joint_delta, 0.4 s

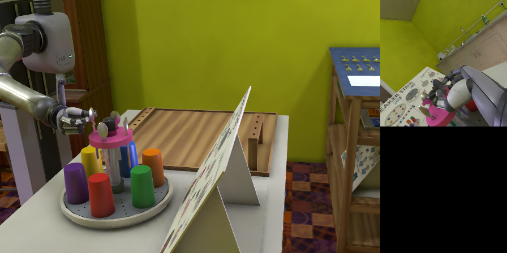R joints 71 63 97 58 -45 23 45, 690 -501 1010, 97 26 5, 26 -97 2, 9, tips 15 23 91, 15 52 92, 5 36 58, -8 35 51. Torso joints 727. Base. Camera 1329 -1185 1336, -46 81 -37, 88 48 -4

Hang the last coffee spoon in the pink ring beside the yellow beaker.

R473482505470437509567496t500502499i501497499m500500501r500500500 B500500500
